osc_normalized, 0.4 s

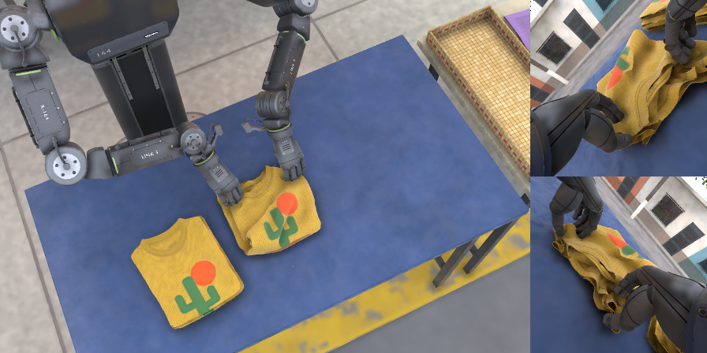R 427 93 807, 5 2 -100, 94 34 5, 37, tips 13 14 104, 18 64 105, 4 64 105, -10 63 102, -23 65 92. L 436 248 803, 4 0 -100, -100 5 -4, 26, tips 12 -20 104, 17 -59 105, 3 -59 105, -10 -58 102, -23 -60 92. Base. Camera 1100 -58 2268, -41 15 -90, 42 90 -4

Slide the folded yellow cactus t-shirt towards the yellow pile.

[-0.086, -0.017, 0.062, -0.007, 0.017, 0.000, 0.11, 0.000, 0.000, 0.000, 0.000, 0.000, 0.000, 0.000, 0.000, 0.000, 0.000, 0.000, 0.000, 0.000, 0.000, 0.000, -0.018, -0.005, 0.078, -0.001, 0.001, -0.028, 0.38, 0.000, -0.010, -0.001, 0.000, 0.000, 0.000, 0.000, 0.000, 0.000, 0.000, 0.000, 0.000, 0.000, 0.000, 0.000, 0.000, 0.000, 0.000]
